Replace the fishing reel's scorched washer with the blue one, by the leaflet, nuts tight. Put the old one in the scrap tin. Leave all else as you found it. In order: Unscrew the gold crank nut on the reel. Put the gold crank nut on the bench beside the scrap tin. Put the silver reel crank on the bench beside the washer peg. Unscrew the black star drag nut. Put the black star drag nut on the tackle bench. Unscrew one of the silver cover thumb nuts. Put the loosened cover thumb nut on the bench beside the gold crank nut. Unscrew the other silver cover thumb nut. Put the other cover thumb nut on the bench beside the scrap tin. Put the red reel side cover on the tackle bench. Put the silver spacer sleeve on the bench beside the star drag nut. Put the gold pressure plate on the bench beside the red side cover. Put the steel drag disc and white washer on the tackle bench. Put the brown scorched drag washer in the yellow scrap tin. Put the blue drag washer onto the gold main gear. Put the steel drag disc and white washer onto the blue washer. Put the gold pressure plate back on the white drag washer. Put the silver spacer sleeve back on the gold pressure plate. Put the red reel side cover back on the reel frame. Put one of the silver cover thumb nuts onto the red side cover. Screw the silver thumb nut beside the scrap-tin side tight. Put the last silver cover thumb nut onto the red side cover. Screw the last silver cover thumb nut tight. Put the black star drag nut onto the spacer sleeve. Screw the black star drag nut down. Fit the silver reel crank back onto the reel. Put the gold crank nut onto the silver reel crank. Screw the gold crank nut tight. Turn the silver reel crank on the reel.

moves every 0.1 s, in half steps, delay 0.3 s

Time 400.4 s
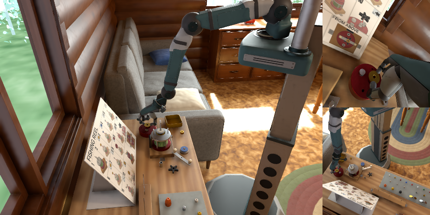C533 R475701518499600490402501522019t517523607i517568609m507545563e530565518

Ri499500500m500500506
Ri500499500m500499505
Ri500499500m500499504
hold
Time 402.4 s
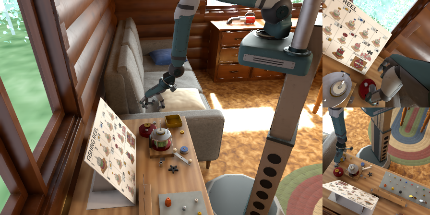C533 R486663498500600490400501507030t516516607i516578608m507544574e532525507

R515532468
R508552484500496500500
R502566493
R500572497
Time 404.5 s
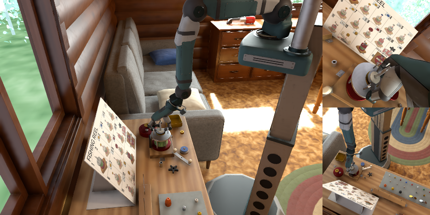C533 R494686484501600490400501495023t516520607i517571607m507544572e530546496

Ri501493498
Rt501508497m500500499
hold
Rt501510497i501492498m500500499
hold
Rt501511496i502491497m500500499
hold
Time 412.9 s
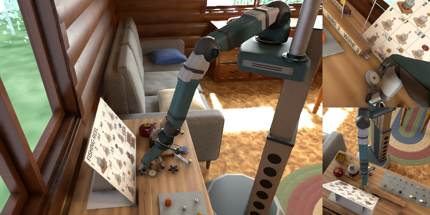C533 R485710439504600491406501466031t516515608i516579608m506543574e541578473

Rt501512499
Rt501510500i502488500
Rt501506500i501495500
Rt499498500i500499499
Rt499496499i500497498m500500499
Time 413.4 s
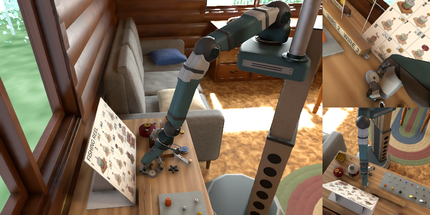C533 R485710439504600491406501466015t517525606i517568608m506543574e541578473

Rt499498498i500495497m500500497
Rt500502498i501493498m500500497
Rm500500497
Rt501504499m500500497
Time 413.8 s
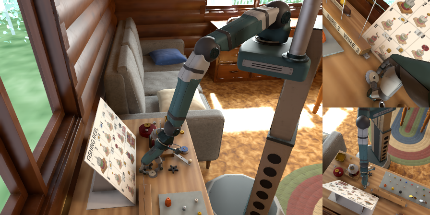C533 R485710439504600491406501466016t516523606i518565607m506543574e541578473

Rm500500497
Rm500500497
Rm500500497
hold
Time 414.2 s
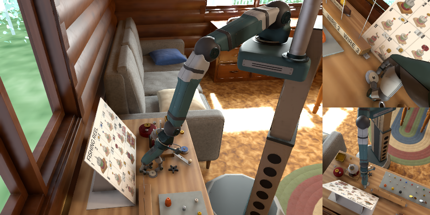C533 R485710439504600491406501466015t517524607i518565608m506543569e541578473

Rt499503498m500500497
R500500500
R502500499
R502500496m500501498
R503500495
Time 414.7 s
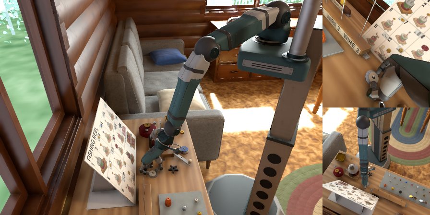C533 R485710439504600491406501466015t517524607i517565608m507543566e541577473

R503500495
hold
R502500499
hold
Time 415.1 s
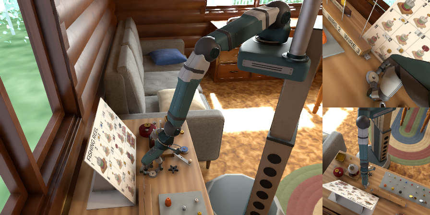C533 R485710438504600491406501466015t517524607i517565608m507544563e541577473

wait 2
Rt500501499i501497499
Rt501500500i500499500
Rt500498500i500502500
Rt499495501i499505500
Rt498491501i498512500m500499503
Rt499494500m500499506
Rm500500507
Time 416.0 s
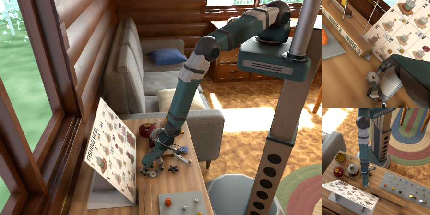C533 R485710438504599491406501466016t517524607i518565608m507544563e541577473

Rt500500499m500500506
Rm500500505
Rm500500504
hold
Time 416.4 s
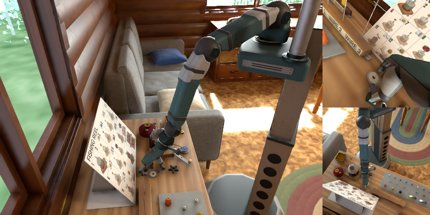C533 R485710438504599491406501466029t516516608i516577608m507543568e541577473

hold
R500476500t500501499i500499499
R500448500
R500418500
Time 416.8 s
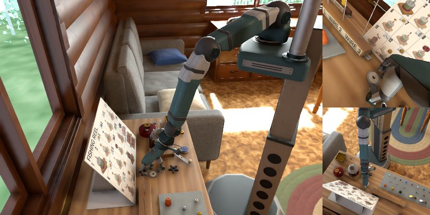C533 R485710438504599491406501466029t516516607i516577608m507543574e541577473

R500402500
R500392500
R502390503
R504394515502502499500
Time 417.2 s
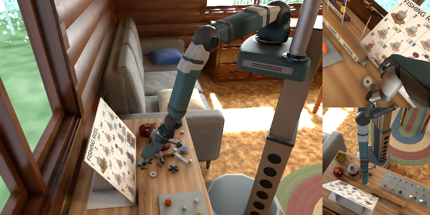C533 R485698438504599491406501466027t516518606i516576607m507544574e539567472

R506400531502504499500
R510418555502508499500
R514438576502512499500
R515462595500516497500
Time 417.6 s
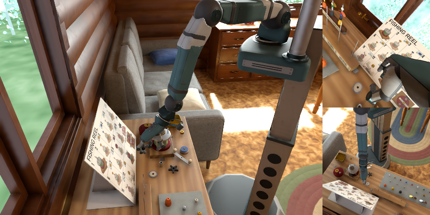C533 R486676440504600491406500467027t516518606i516576607m507544574e539544472

R517478606500520500500
R519488612500520500500
R521494611502520499500
R517496603502520499500
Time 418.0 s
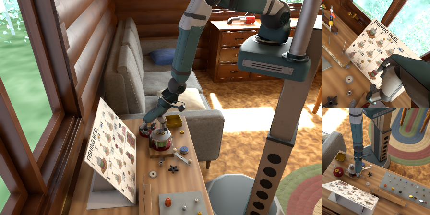C533 R489664456503599491403501476027t516518606i516576607m507544574e539529480

R513500589500518500500
R508514562500514500500
R505534539
R503554520502504499500
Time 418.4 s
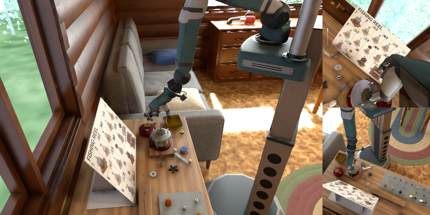C533 R493663477502599490400501490027t516518606i516576607m507544574e537524491

R502566509
R500572503
R500570503
R501558502
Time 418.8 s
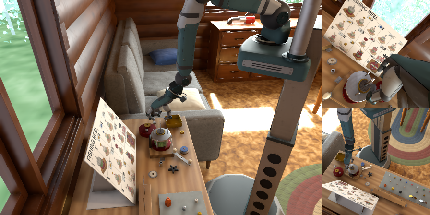C533 R494671484502599490400501496027t516518606i516576607m507544574e534529496

R501542502
R500522500
hold
R500500500
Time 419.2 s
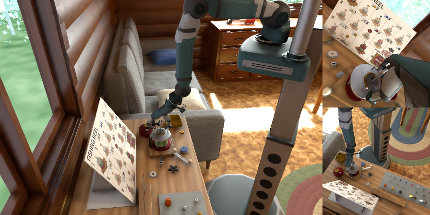C533 R494684484502600490400502496027t516518606i516576607m507544574e531543496

hold
Rt501505500i501494500
Ri501490500
Ri501495500
Rt500498500i501496500
Rt500500499i500500499
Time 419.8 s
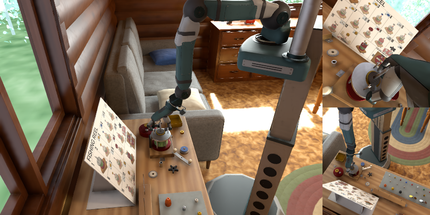C533 R494686484502600490400501496026t516519606i516575607m507544574e531546496

Rt500503499i500496499m500500497
Rt501507498i501494498
Rm500500497
Rt500506498m500500497
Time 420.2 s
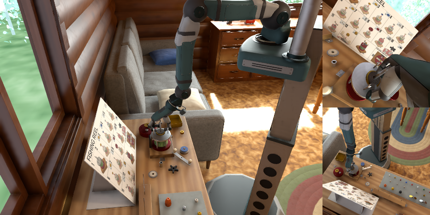C533 R494686484502600490400501496021t516520606i518568607m507544574e531546496

Rm500500497
Rm500500497
Rm500500497
hold
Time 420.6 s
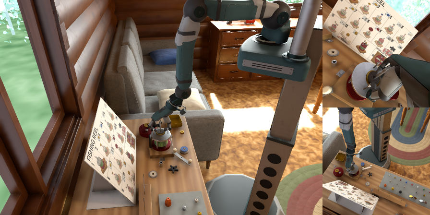C533 R494686484502600490400501496020t517522607i517569607m507544570e531546496

Rm500500497
R497498500
R497494500
R497486500m500501498
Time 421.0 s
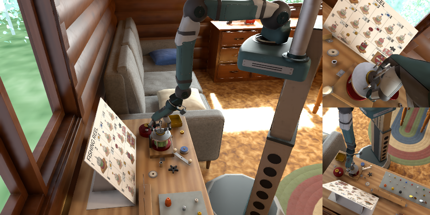C533 R494686484502600490400501496019t517522607i517569608m507544566e531546496

R497476500
R497468500
R497462500
R497460500
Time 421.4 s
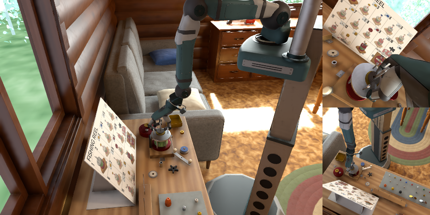C533 R494684484502600490400501496020t516522607i517568608m507544563e531545496

R497458500
R497458500
R497456500
R497450500
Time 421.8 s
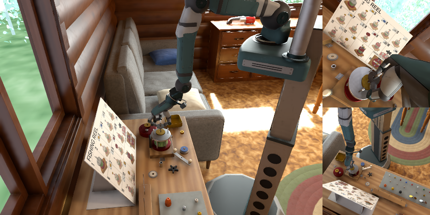C533 R494677484502600490400501496020t516522607i517569608m507545563e532538496

R498446501
R503452510500502500500t501507498i500495499
R510464523500504500500i500497500
R517484545500510500500t501499502i499505503m500499512
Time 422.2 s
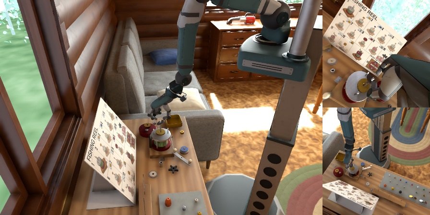C533 R493667484501600490400501496013t517526605i518563605m507545563e534529496

R517498548500510500500t500497502
hold
hold
hold
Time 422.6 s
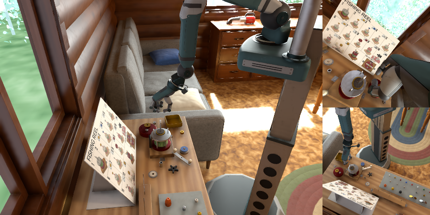C533 R496661490501600490400501501009t518529605i518563607m507543569e536522500

R495502481500496500500t499491501i499510500
R487506464500492500500t498489501
R485512458500492500500t498492500
R487518464500492500500t500497499
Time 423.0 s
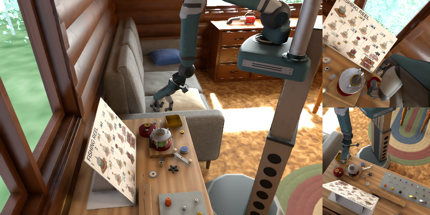C533 R496661492501600490400501501013t517527606i517567608m507544575e536522502

R494534479
R499548493
R502558499
R500562500
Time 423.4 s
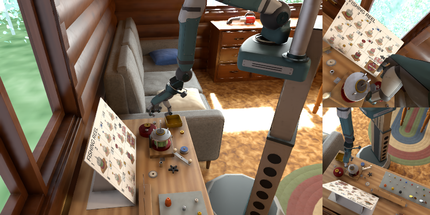C533 R494665484501600490400501495027t516518607i516576608m507544575e535524497

R500564500
R500560500
R501548502
R501534502
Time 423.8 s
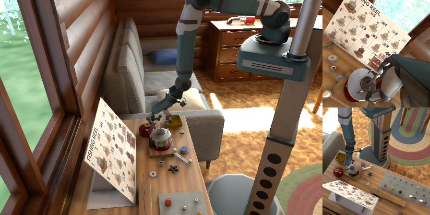C533 R494677484502600490400501495028t517518606i516576608m507544575e532535496

R501518502
hold
hold
hold
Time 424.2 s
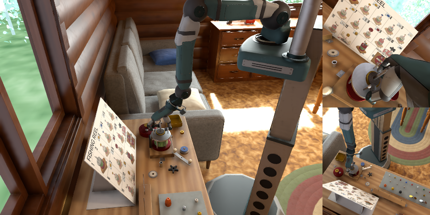C533 R494686484502600490400501495028t517518606i516576608m507544575e531545496

Rt501511500i501489500
Rt500502500i500497499m500500499
Rt500503499i500498498m500500497
Rt500503499i501497498
Rt500504499m500500497
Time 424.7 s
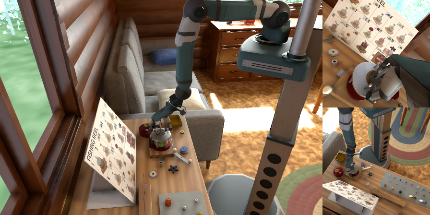C533 R494686484501600490400501495024t516519607i517572609m507544575e530546496

Rt500504499i500497499m500500497
Rt500506499i500496499m500500497
Rt501506499m500500497
Rt501507499i501495499m500500497
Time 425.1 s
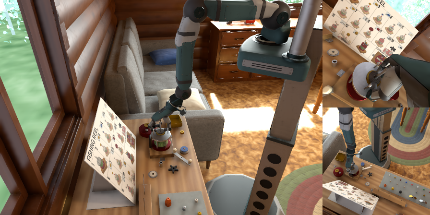C533 R494686484501600490400501495020t516522606i517570607m507544571e530546496

R497500500t501508498i501494498m500500497
R497496500i501493498
R497492500t501509497m500501498
R497484500i501492498m500501498
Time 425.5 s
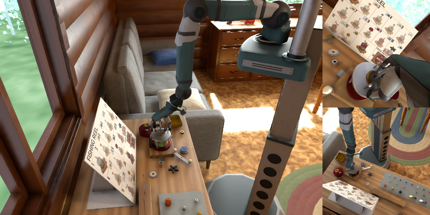C533 R494686484501600490400501495019t517523607i517570607m507544567e531546496

R497474500t500510496i501492497
R497468500
R497466500
R497464500
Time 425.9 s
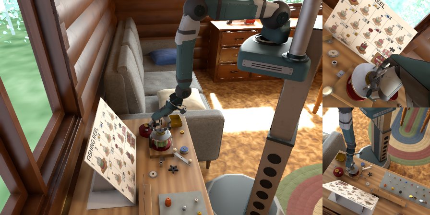C533 R494684484501600490400501495020t517522607i517569607m507545564e531545496

R497464500
R497464500
R497466500
R497466500
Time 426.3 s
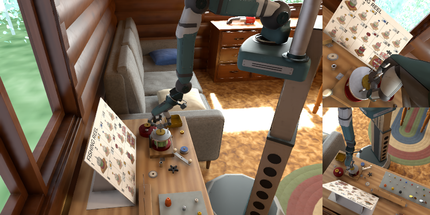C533 R494677484501600490400501495020t516523607i517569607m507545564e532538496

R497462500
R498454501
R501454504500502500500
R507460515499504498500t501508497i501493497m500500499
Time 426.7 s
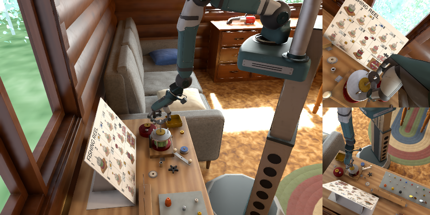C533 R494670484501600490400501495019t516523607i517569607m507545564e533532496

R514474535500508500500t501505498i501496498
R521492560500512500500t501504499
R528508582500518500500
R534514598500524500500i500496499
